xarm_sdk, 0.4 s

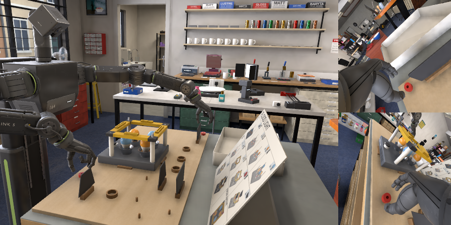R 371 -246 53, 0 0 -100, 64 77 0, 42, tips 13 12 104, 20 67 106, 5 66 105, -8 34 55, -17 33 49. L 731 335 85, 0 0 -100, -100 0 0, 42, tips 12 -12 104, 20 -67 106, 6 -67 105, -8 -34 55, -18 -33 50. Base. Camera 859 -964 476, -23 94 -26, 97 25 3
right.set_servo_cartesian([371.1, -246.4, 53.1, 179.8, 0.2, 140.4])
right.set_gripper_position(444)
right.move_thumb(12.6, 11.8, 104.3)
right.move_index(19.6, 66.6, 105.6)
right.move_middle(5.0, 66.5, 105.0)
right.move_ring(-7.9, 34.1, 55.1)
right.move_little(-17.5, 33.2, 49.5)
left.set_servo_cartesian([731.2, 335.1, 85.0, 179.8, 0.2, -90.1])
left.set_gripper_position(447)
left.move_thumb(12.3, -11.8, 104.1)
left.move_index(19.8, -66.7, 105.6)
left.move_middle(5.8, -67.0, 105.2)
left.move_ring(-8.0, -33.5, 55.4)
left.move_little(-17.9, -32.6, 49.8)
base.move(0.0, 0.0, 0.0)

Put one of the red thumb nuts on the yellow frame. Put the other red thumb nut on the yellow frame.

right.set_servo_cartesian([370.9, -246.4, 53.1, 179.7, 0.1, 140.4])
right.move_thumb(12.8, 11.0, 103.9)
right.move_index(19.6, 67.2, 104.7)
right.move_middle(5.0, 66.7, 105.0)
right.move_ring(-8.0, 34.2, 54.5)
right.move_little(-17.8, 33.3, 49.0)
left.set_servo_cartesian([733.1, 333.8, 52.2, 180.2, 0.0, -89.7])
left.move_thumb(12.4, -12.3, 104.1)
left.move_ring(-8.0, -33.6, 55.5)
left.move_little(-17.7, -32.6, 49.8)
base.move(0.0, -0.1, 0.0)
